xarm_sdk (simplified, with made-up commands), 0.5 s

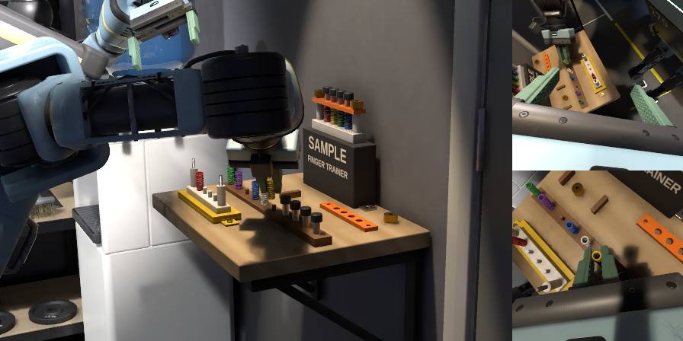R 482 -108 54, 32 52 -79, 85 -53 0, 13. L 381 147 259, -16 -77 -61, -80 47 -38, 110. Camera -46 -1386 443, 35 90 -25, 93 -37 -2
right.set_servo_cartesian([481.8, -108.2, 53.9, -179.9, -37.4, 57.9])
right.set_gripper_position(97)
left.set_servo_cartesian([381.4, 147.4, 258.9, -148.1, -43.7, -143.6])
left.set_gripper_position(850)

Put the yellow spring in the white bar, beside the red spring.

right.set_servo_cartesian([442.0, -61.4, 65.5, -180.1, -37.3, 74.4])
right.set_gripper_position(0)
left.set_servo_cartesian([381.5, 147.4, 258.8, -148.1, -43.7, -143.6])
